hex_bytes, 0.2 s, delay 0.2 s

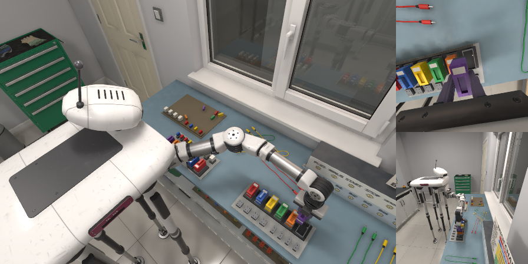R 346 981 369, -1 100 0, 72 1 -69, 29. Base. Camera 1127, -8 75 66, 99 10 0

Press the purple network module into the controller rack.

7F082C8E2800800800FFE800800800
